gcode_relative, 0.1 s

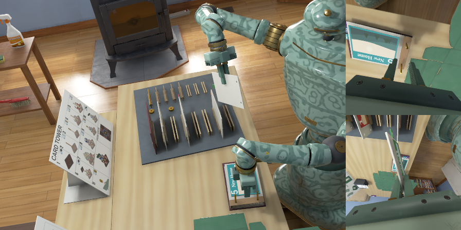R 435 -200 331, 19 40 -90, -97 22 -11, 6. L 627 78 97, 2 -2 -100, 62 79 0, 33. Base. Camera 1203 674 1257, -37 -64 -67, -77 62 -16

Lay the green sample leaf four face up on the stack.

T1 G91 G1 X12.8 Y15.0 Z15.3 A3.6 B-2.8 C3.2 S0.1
T2 G91 G1 X-2.3 Y-2.7 Z10.0 A-3.3 B-2.3 C-1.6 S32.9
